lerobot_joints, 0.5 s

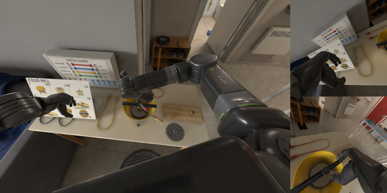R joints 78 21 -100 106 60 -110 168, 411 -104 941, 13 11 -99, 20 -98 -8, 50, tips 15 14 124, 24 79 125, 6 79 125, -10 41 63, -21 39 57. L joints 77 72 -86 136 47 -72 70, 385 254 1028, 0 0 -100, -100 0 0, 46, tips 15 -16 124, 24 -77 125, 6 -76 125, -10 -40 66, -22 -39 59. Torso joints 385. Base. Head -16 54. Camera 62 -18 1467, 56 -16 -81, -27 -96 0
{"right_j1.pos": 78.0, "right_j2.pos": 21.0, "right_j3.pos": -99.8, "right_j4.pos": 106.1, "right_j5.pos": 59.7, "right_j6.pos": -109.7, "right_j7.pos": 167.8, "right_grip.pos": 52, "right_thumb_x.pos": 15.1, "right_thumb_y.pos": 14.4, "right_thumb_z.pos": 124.0, "right_index_x.pos": 23.7, "right_index_y.pos": 79.1, "right_index_z.pos": 125.4, "right_middle_x.pos": 6.2, "right_middle_y.pos": 78.7, "right_middle_z.pos": 124.8, "right_ring_x.pos": -9.6, "right_ring_y.pos": 41.1, "right_ring_z.pos": 62.9, "right_little_x.pos": -21.3, "right_little_y.pos": 39.1, "right_little_z.pos": 57.2, "left_j1.pos": 77.1, "left_j2.pos": 72.2, "left_j3.pos": -85.6, "left_j4.pos": 135.6, "left_j5.pos": 47.1, "left_j6.pos": -72.1, "left_j7.pos": 70.0, "left_grip.pos": 48, "left_thumb_x.pos": 15.2, "left_thumb_y.pos": -15.8, "left_thumb_z.pos": 124.3, "left_index_x.pos": 23.7, "left_index_y.pos": -76.5, "left_index_z.pos": 125.4, "left_middle_x.pos": 5.8, "left_middle_y.pos": -76.4, "left_middle_z.pos": 125.3, "left_ring_x.pos": -10.0, "left_ring_y.pos": -40.1, "left_ring_z.pos": 66.4, "left_little_x.pos": -21.6, "left_little_y.pos": -39.5, "left_little_z.pos": 59.4, "t1.pos": 385.3, "forward.pos": 0.0, "left.pos": 0.0, "turn_left.pos": 0.0, "pan.pos": -15.7, "tilt.pos": 54.3}

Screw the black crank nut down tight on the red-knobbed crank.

{"right_j1.pos": 77.7, "right_j2.pos": 39.6, "right_j3.pos": -108.1, "right_j4.pos": 131.4, "right_j5.pos": 34.9, "right_j6.pos": -97.1, "right_j7.pos": 168.3, "right_grip.pos": 52, "right_thumb_x.pos": 15.2, "right_thumb_y.pos": 14.1, "right_thumb_z.pos": 124.0, "right_index_x.pos": 23.7, "right_index_y.pos": 79.9, "right_index_z.pos": 125.3, "right_middle_x.pos": 6.1, "right_middle_y.pos": 78.9, "right_middle_z.pos": 124.8, "right_ring_x.pos": -9.6, "right_ring_y.pos": 40.1, "right_ring_z.pos": 65.6, "right_little_x.pos": -21.3, "right_little_y.pos": 38.9, "right_little_z.pos": 58.7, "left_j1.pos": 77.1, "left_j2.pos": 57.1, "left_j3.pos": -86.1, "left_j4.pos": 134.4, "left_j5.pos": 43.2, "left_j6.pos": -86.9, "left_j7.pos": 85.7, "left_grip.pos": 46, "left_thumb_x.pos": 15.2, "left_thumb_y.pos": -16.8, "left_thumb_z.pos": 124.3, "left_index_x.pos": 23.7, "left_index_y.pos": -75.5, "left_index_z.pos": 125.4, "left_middle_x.pos": 6.8, "left_middle_y.pos": -75.4, "left_middle_z.pos": 125.3, "left_ring_x.pos": -10.0, "left_ring_y.pos": -40.1, "left_ring_z.pos": 65.4, "left_little_x.pos": -21.3, "left_little_y.pos": -39.5, "left_little_z.pos": 59.2, "t1.pos": 385.2, "forward.pos": 0.0, "left.pos": 0.0, "turn_left.pos": 0.0, "pan.pos": -15.6, "tilt.pos": 54.2}
